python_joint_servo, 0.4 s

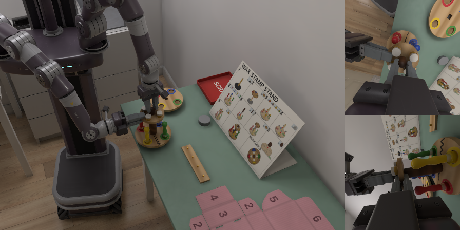R joints -45 94 8 47 -64 -75 118, 338 367 148, -26 96 1, -1 0 -100, 11. L joints 39 27 23 109 -1 20 165, 325 408 188, -1 0 -100, -40 91 0, 23. Torso joints 867. Base. Camera 1444 370 1279, -70 8 -71, 11 99 0
right.servo_j([-0.791, 1.648, 0.132, 0.813, -1.109, -1.312, 2.061])
right.gripper.move(0.011)
left.servo_j([0.688, 0.476, 0.407, 1.908, -0.010, 0.352, 2.879])
left.gripper.move(0.023)
torso.move(0.867)
base.move(0.000, 0.000, 0.000)

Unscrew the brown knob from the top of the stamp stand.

right.servo_j([-0.791, 1.648, 0.132, 0.813, -1.110, -1.311, 2.063])
right.gripper.move(0.000)
left.servo_j([0.685, 0.477, 0.412, 1.910, -0.028, 0.340, 2.940])
left.gripper.move(0.035)
